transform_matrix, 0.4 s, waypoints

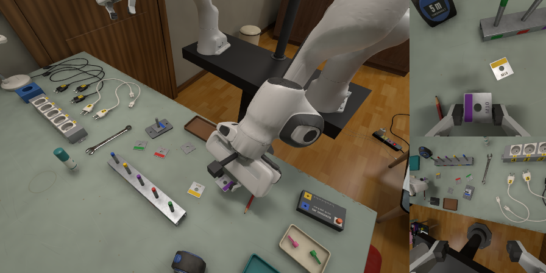R 620 -183 329, 25 37 -90, 24 -92 -31, 80. L 699 347 60, 50 -5 -87, -9 -100 0, 39. Camera 919 493 539, -45 -47 -76, -71 70 -1
right matrix: 0.938 0.243 0.248 0.620 0.140 -0.918 0.370 -0.183 0.318 -0.312 -0.895 0.329; gripper: 0.080
left matrix: 0.862 -0.088 0.499 0.699 -0.074 -0.996 -0.047 0.347 0.501 0.004 -0.865 0.060; gripper: 0.039

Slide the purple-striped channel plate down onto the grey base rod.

right matrix: 0.938 0.243 0.248 0.620 0.140 -0.918 0.370 -0.183 0.318 -0.312 -0.895 0.330
left matrix: 0.864 -0.041 0.502 0.681 -0.034 -0.999 -0.022 0.196 0.503 0.002 -0.864 0.084; gripper: 0.000
